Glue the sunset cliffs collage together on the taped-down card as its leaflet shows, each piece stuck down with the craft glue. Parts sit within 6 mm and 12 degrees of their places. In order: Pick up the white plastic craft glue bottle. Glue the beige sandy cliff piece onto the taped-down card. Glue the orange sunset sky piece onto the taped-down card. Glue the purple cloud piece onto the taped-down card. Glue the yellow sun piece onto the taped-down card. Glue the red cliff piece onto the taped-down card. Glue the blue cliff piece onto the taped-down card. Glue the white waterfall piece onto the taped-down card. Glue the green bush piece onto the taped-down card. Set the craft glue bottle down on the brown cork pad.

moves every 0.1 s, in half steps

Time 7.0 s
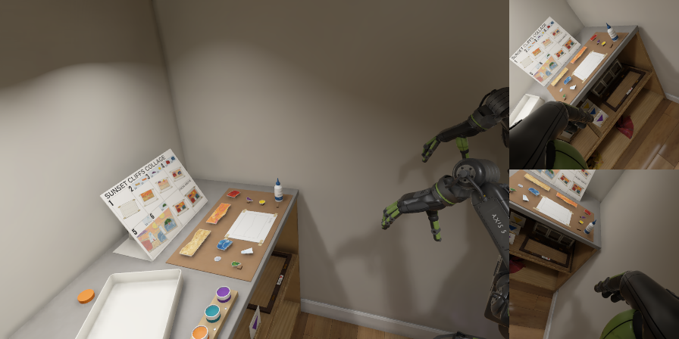C526 R647618471500600500425500566096t515488623i521606624m504606625r487607622l472604602e717609495 L596635415501600501576500435096t515512623i521394624m504394625r487393622l472396602e627632339

R499500504 L499498504
R499498504 L499496504
R500492502e500492500 L500492502e500492500
R501482502e500482500 L501484502e499484498
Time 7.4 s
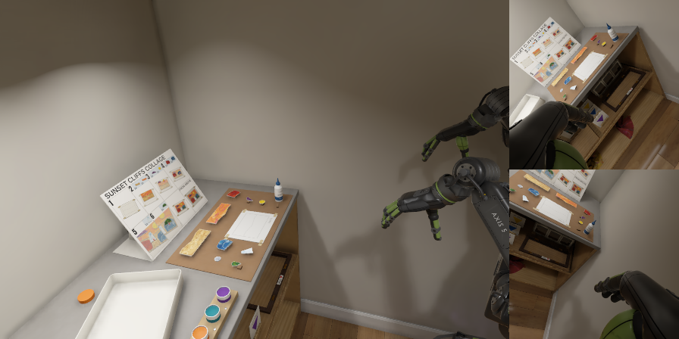C526 R647617471500600500425500566096t515488623i521606624m504606625r487607622l472604602e717609495 L596635415501600501576500435096t515512623i521394624m504394625r487393622l472396602e627631339

R501474502e500474500 L501474502e498476500
R501468504e500468500 L499468504e500468500
R499462504e499462498 L499460504e500462500
R499454504e497458495 L499452504e500458502
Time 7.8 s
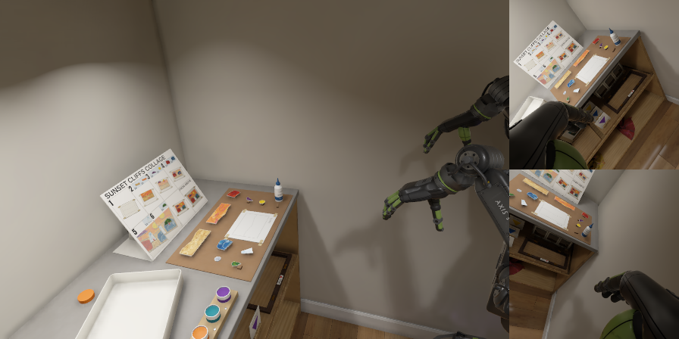C526 R647609471500600500425500566096t515488623i521606624m504606625r487607622l472604602e717602495 L596626415500600501576500435096t515512623i521394624m504394625r487393622l472396602e627624340

R500448502e496458493 L500448502e501454504
R500450502e497458495 L500450502e501454502
R499458504e498458500 L501456504e500458500
R499460504e500460502 L501460504e500460500
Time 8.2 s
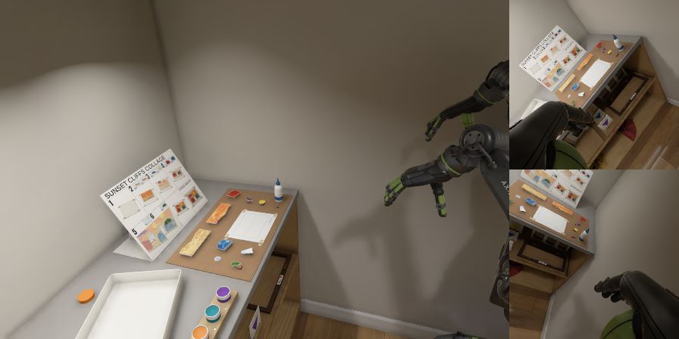C526 R647598471500600500425500566096t515488623i521606624m504606625r487607622l472604602e716593494 L596616415500600501576500435096t515512623i521394624m504394625r487393622l472396602e628614340

R501460504e500460500 L499460504e500460498
R501458504e500460498 L500458502e500460500
R499460504e500460500 L501460502e498462500
R500460502e498458500 L501458502e498460500
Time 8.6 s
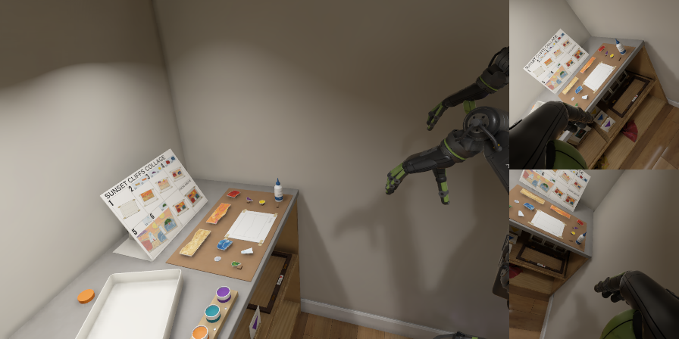C526 R647590471500600500425500566096t515488623i521606624m504606625r487607622l472604602e717584494 L596607415500600501576500435096t515512623i521394624m504394625r487393622l472396602e628606340

R500458502e499458498 L499456504e500458500
R501458504e500458498 L499458504e500460500
R501460504e500460500 L501460504e498462500
R501460502e500460502 L501462502e499462498
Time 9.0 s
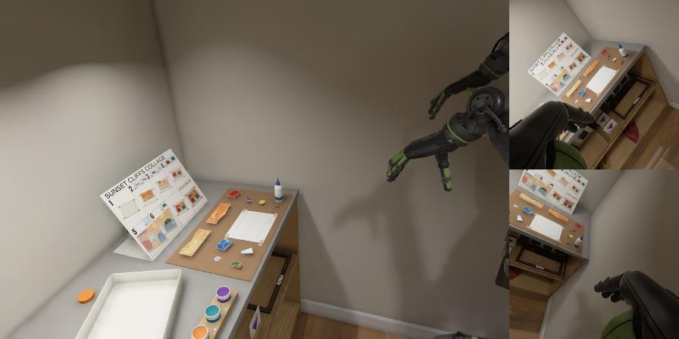C526 R647582472500600500425500566096t515488623i521606624m504606625r487607622l472604602e717575494 L596599415501600501576500435096t515512623i521394624m504394625r487393622l472396602e628597340

R501458502e498458500 L500458502e500460498
R500458502e500458500 L500458502e500460500
R499458504e499458498 L501456502e500458500
R501460504e500458500 L501458502e500460500
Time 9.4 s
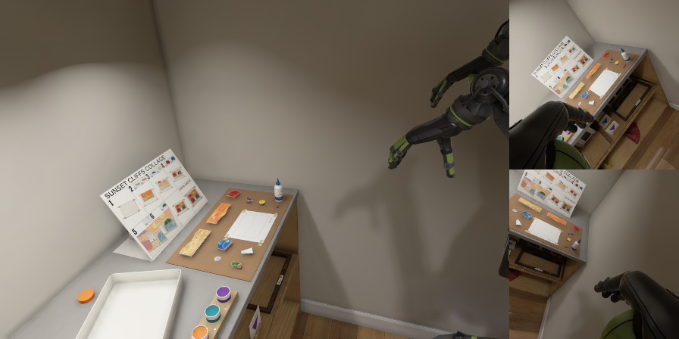C526 R647572472500600500425500566096t515488623i521606624m504606625r487607622l472604602e716566494 L596589415501600501576500435096t515512623i521394624m504394625r487393622l472396602e628588340

R501458502e500458500 L501456504e500458500
R501456502e499458498 L501456504e500458500
R501456502e499458498 L501456502e500458500
R501456502e498458500 L501456502e498460500
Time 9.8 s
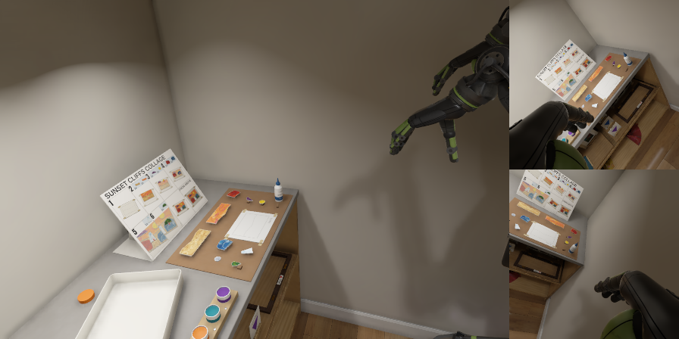C526 R647562471500600500425500566096t515488623i521606624m504606625r487607622l472604602e717557494 L596580415501600501576500435096t515512623i521394624m504394625r487393622l472396602e628578340

R501458502e500458500 L500458502e498460500
R501460504e500458500 L500460502e499460498
R501456502e498458500 L501456502e500458500
R501456502e498458500 L501456502e500458500
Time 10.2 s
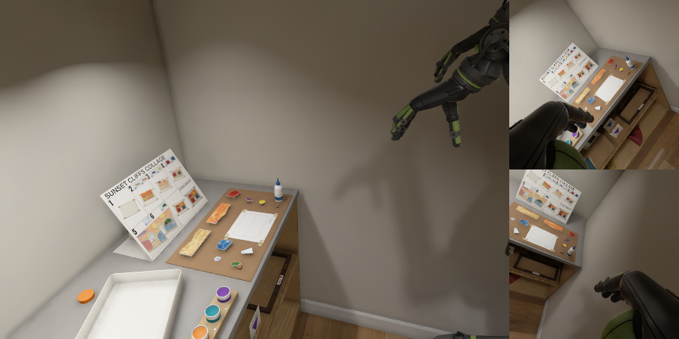C526 R647554472500600500425500566096t515488623i521606624m504606625r487607622l472604602e717548494 L596572415501600501576500435096t515512623i521394624m504394625r487393622l472396602e628569340

R501460502e500458500 L501458502e500460500
R501460502e500458500 L501458502e498460500
R501458502e500458500 L501458502e498460500
R501464502e501460502 L501464502e499462498
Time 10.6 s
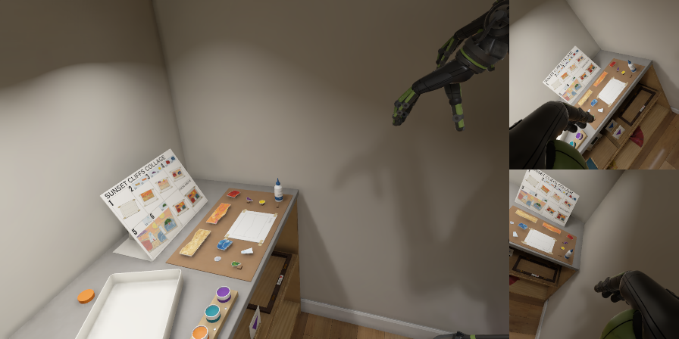C526 R647544472500600500425500566096t515488623i521606624m504606625r487607622l472604602e717538494 L596562415501600501576500435096t515512623i521394624m504394625r487393622l472396602e628560340

R501472502e503462505 L501470502e497468495
R501478502e501472502 L503478503e497476495
R501486502e500486500 L504486501e499488498
hold
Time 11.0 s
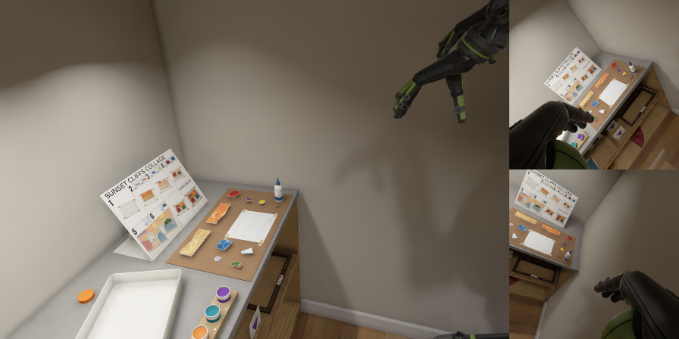C526 R646541472500600500425500566096t515488623i521606624m504606625r487607622l472604602e717532495 L596559415501600501576500435096t515512623i521394624m504394625r487393622l472396602e627555339

hold
hold
L501496502
R504498501
B501501500
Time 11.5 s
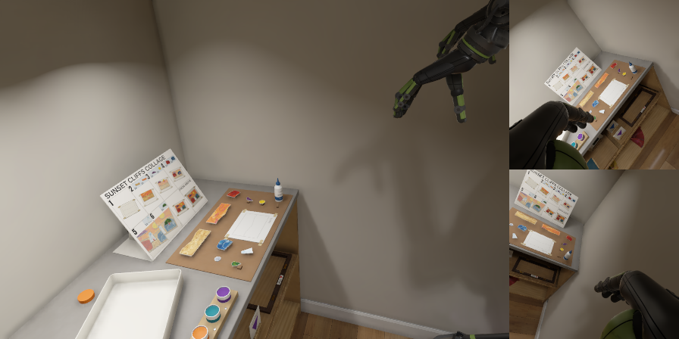C526 R647541472500600500425500566096t515488623i521606624m504606625r487607622l472604602e717532495 L596559415501600501576500435096t515512623i521394624m504394625r487393622l472396602e627555339

B504504500
B508509499
B514514498
B520520497
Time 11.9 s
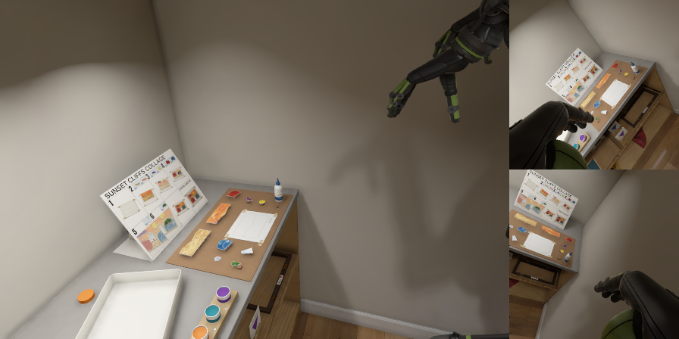C526 R644541471500600500425500566096t515488623i521606624m504606625r487607622l472604602e712532494 L592558415500600501576501435096t515512623i521394624m504394625r487393622l472396602e622555339

B525526497
B530531497
B535535496
B538539495
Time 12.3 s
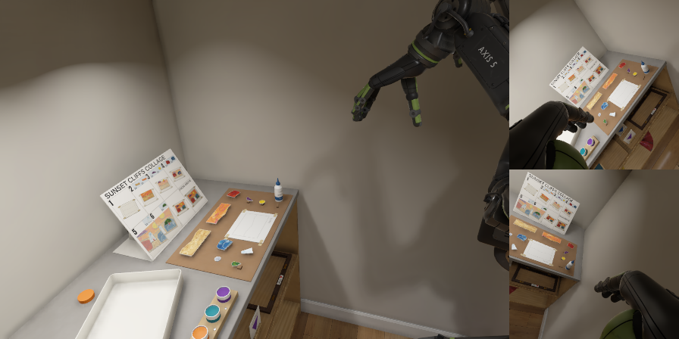C526 R622541470500600500426500567096t515488623i521606624m504606625r487607622l472604602e695532493 L570558415500600501575500434096t515512623i521394624m504394625r487393622l472396602e603555339

B541542495
B544545495
B547548495
B549550495
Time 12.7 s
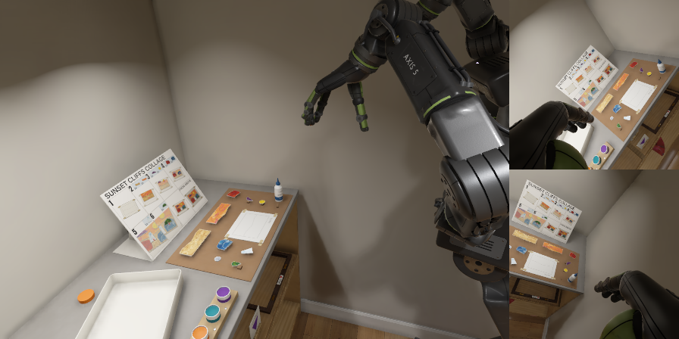C526 R595541469500600500427500568096t515488623i521606624m504606625r487607622l472604602e669532490 L542558414500600501574500432096t515512623i521394624m504394625r487393622l472396602e575555338

B549550494
B550550494
B550551494
B549550495
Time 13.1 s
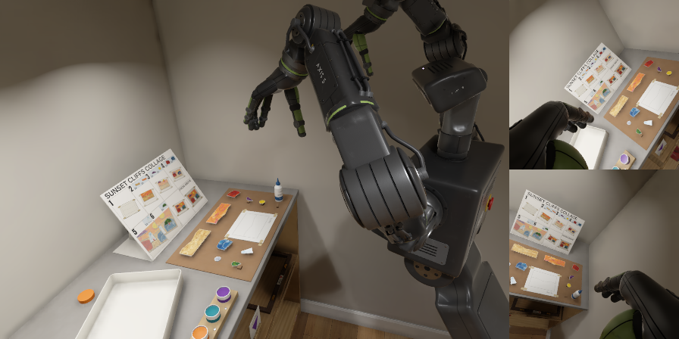C526 R568541469500600500428500569096t515488623i521606624m504606625r487607622l472604602e639532489 L514559415501600501573500431096t515512623i521394624m504394625r487393622l472396602e542555338

B547548495
B545546495
B542544495
B539540495
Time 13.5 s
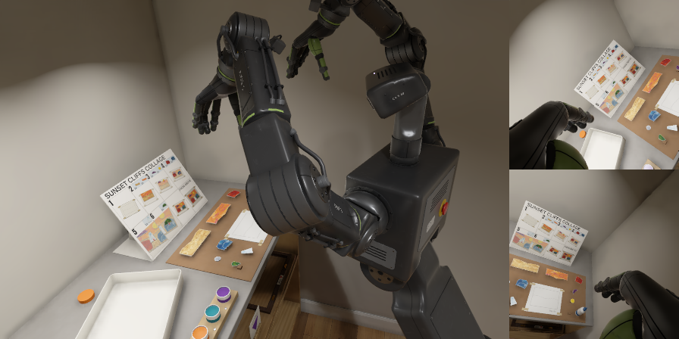C526 R537541469500600500429500570096t515488623i521606624m504606625r487607622l472604602e612532488 L482559416501600501571500430096t515512623i521394624m504394625r487393622l472396602e513555338

B536536495
B532532496
B527528497
B521522498
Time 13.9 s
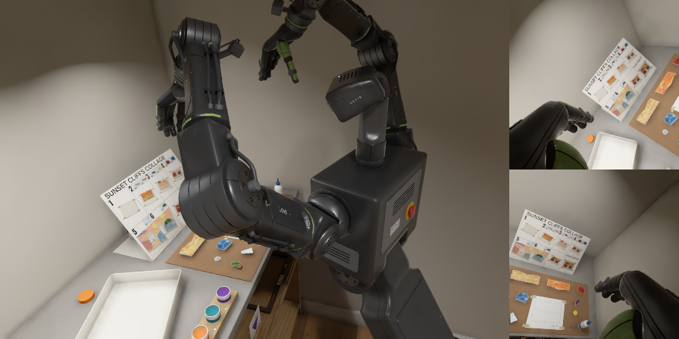C526 R520541469500600500430500571096t515488623i521606624m504606625r487607622l472604602e593532487 L465559417501600501571500429096t515512623i521394624m504394625r487393622l472396602e492555339

B516517498
B511511499
B506506499
hold
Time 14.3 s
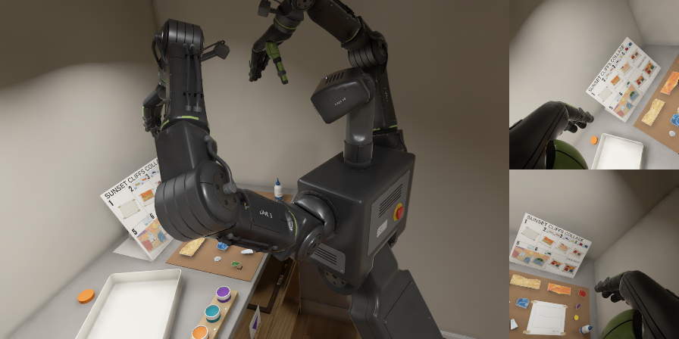C526 R513541469500600500430500571096t515488623i521606624m504606625r487607622l472604602e586532487 L458559417501600501570500429096t515512623i521394624m504394625r487393622l472396602e484555339

hold
hold
hold
hold
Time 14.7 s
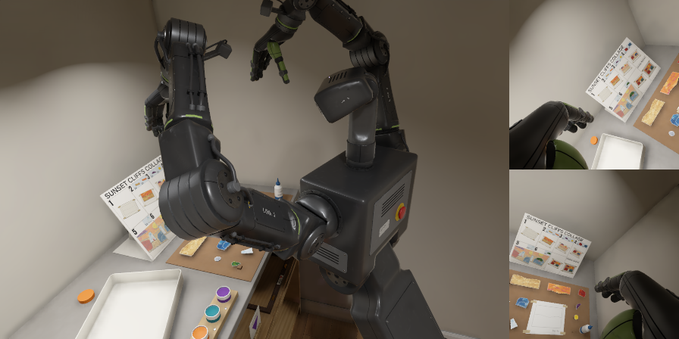C526 R514541469500600500430500571096t515488623i521606624m504606625r487607622l472604602e586532487 L458558417501600501570500429096t515512623i521394624m504394625r487393622l472396602e484555339

hold
hold
hold
hold
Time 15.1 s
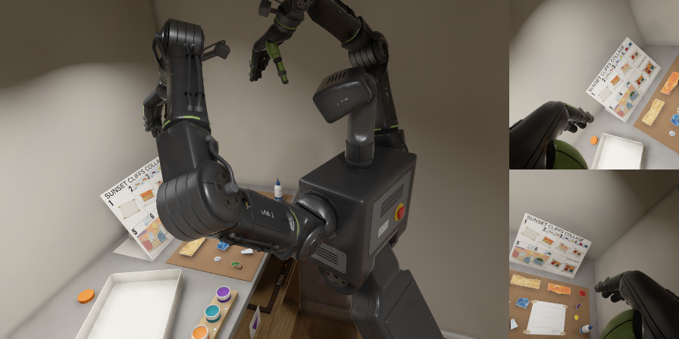C526 R513541469500600500430500571096t515488623i521606624m504606625r487607622l472604602e585532487 L458559417501600501570500429096t515512623i521394624m504394625r487393622l472396602e484555339

hold
Ri501500500r500489501l500498501
Ri502500500m501500500r500458494l502476507
Ri502500500m502500500r502437467l506446496
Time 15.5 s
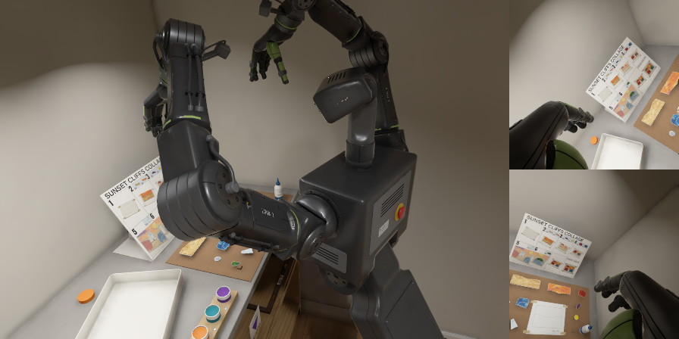C526 R513541469500600500430500571096t515488623i523605624m505606625r487576620l473588608e585532486 L458559417501600501570500429096t515512623i521394624m504394625r487393622l472396602e484555339

Rm502500500r503450448l507440468 L502498500
Rl505462455
Rl501489465
Rl500500486
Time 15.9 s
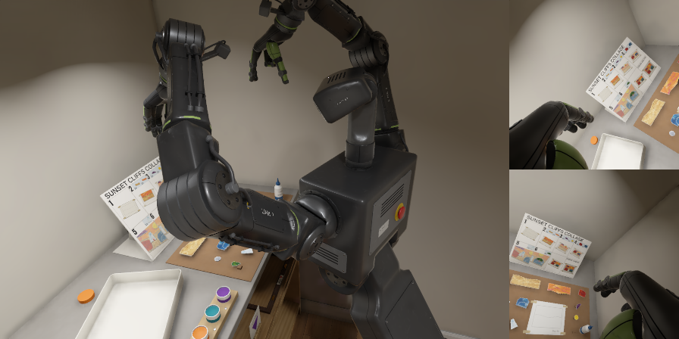C526 R513541469500600500430500571096t515488623i523606624m506606625r490539571l478538564e585532487 L458559416501600501570500429096t515512623i521394624m504394625r487393622l472396602e484555339

Rt500501500i500499500m500499500r500501495l500501494 Lt500499500i500501500m500501500r500501500l500501500
R498508510500498500500t500512501i500485501m500488500 L500512502500502500500t500489501i500512501m500512500r500512500l500509505
R494522523500496500500 L498532501500508500500t500488501i500514501r500512500l500508504
R487542542500494500500t500514501i501487500m500488500 L494558500500514500500t500486501i500513500m500512500r500512500
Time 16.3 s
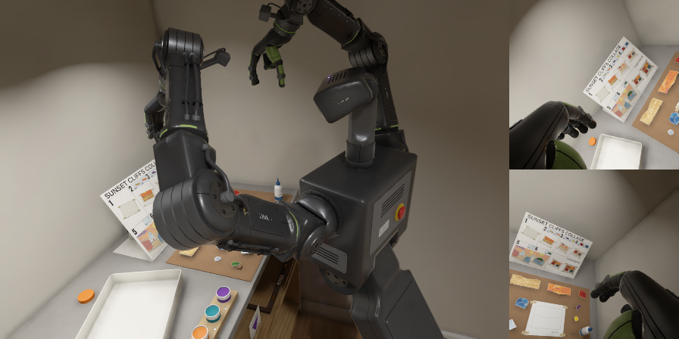C526 R512544472500600500429500570079t515499624i523591625m506595625r490540566l479539560e586533489 L457564416501600501567500426080t515501624i521407625m504405625r487404622l472404607e482557337

R481560559500490500500t500511500i501496500m500489500 L492582500500518500500i500505500m500507500r500507500l501508503
R479570569500488500500t500506500i500495500m500495500 L488598499500520500500t500490501i500504501m500503500r500507500l500505502
R477574575500488502500t500504500m500495500e512534567 L488604499500522500500t500496500i500504500m500505500r500505500l500504501
R477574575500488502500t500504500m500499500e513536563 L488604499500524502500m500505500r500504500
